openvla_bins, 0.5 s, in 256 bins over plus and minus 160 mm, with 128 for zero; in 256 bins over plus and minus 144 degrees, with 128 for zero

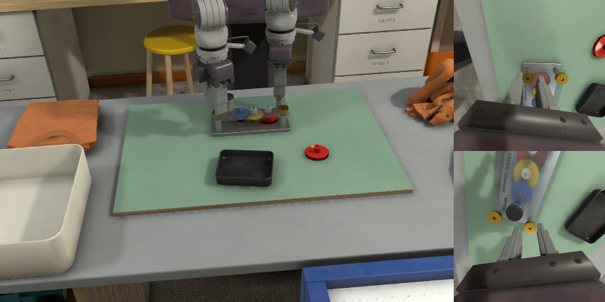R -25 -108 1227, 5 81 59, 53 48 -70, 32. L 130 -159 1284, 4 80 59, -10 60 -80, 28. Base. Camera 1493, -5 -80 -59

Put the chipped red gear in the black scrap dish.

75 91 134 127 113 117 87 154 166 76 126 101 108 76 128 128 128
